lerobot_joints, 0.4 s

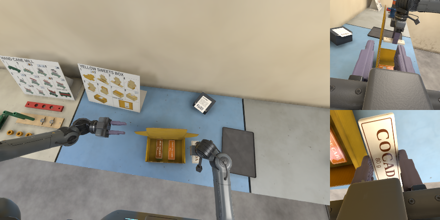R joints -20 -1 -1 111 -53 -92 50, 285 -172 121, 0 -1 -100, 6 -100 1, 44. L joints 54 67 -118 92 31 63 57, 348 234 289, 6 -100 0, -100 -6 0, 36. Torso joints 717. Base. Camera 216 6 944, 36 4 -93, 10 -99 0
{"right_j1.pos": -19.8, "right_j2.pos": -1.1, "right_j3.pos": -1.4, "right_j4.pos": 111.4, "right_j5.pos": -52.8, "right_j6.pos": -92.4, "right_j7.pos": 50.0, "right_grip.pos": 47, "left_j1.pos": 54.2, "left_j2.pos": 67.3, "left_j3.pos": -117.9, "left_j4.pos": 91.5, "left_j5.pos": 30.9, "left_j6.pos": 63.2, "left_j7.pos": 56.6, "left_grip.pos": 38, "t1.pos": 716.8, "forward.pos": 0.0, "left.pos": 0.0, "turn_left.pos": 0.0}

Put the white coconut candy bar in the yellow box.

{"right_j1.pos": -10.8, "right_j2.pos": 3.1, "right_j3.pos": -26.0, "right_j4.pos": 103.3, "right_j5.pos": -44.1, "right_j6.pos": -92.9, "right_j7.pos": 66.5, "right_grip.pos": 37, "left_j1.pos": 54.3, "left_j2.pos": 67.4, "left_j3.pos": -117.9, "left_j4.pos": 91.5, "left_j5.pos": 30.9, "left_j6.pos": 63.2, "left_j7.pos": 56.6, "left_grip.pos": 38, "t1.pos": 716.9, "forward.pos": 0.0, "left.pos": 0.0, "turn_left.pos": 0.0}
